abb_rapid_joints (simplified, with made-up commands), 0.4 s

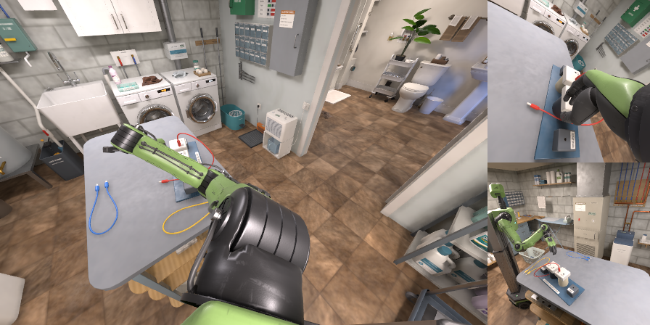R joints 31 39 96 -111 56, 519 -489 192, -1 -5 -100, 30 -95 4, 23, tips 15 28 124, 23 66 125, 6 66 125, -10 41 66. Torso joints 782. Base. Head -77 44. Camera 68 -80 661, 16 -70 -69, -98 -22 0
MoveAbsJ [31.4,39.2,95.8,-110.8,56.1], v10, fine, tool0;
g_MoveTo 22.7;
Set_thumb [15.4,27.8,124.4];
Set_index [23.5,65.6,125.4];
Set_middle [6.4,65.6,125.2];
Set_ring [-9.9,40.5,65.7];
Set_torso [782.2];
Set_base [0.0,0.0,0.0];
Set_head [-77.5,44.0];

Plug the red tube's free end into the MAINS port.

MoveAbsJ [31.6,34.2,77.7,-89.4,60.3], v300, fine, tool0;
g_MoveTo 22.4;
Set_thumb [15.3,28.0,124.4];
Set_index [23.5,65.6,125.5];
Set_middle [6.4,65.1,125.2];
Set_ring [-9.9,40.5,65.8];
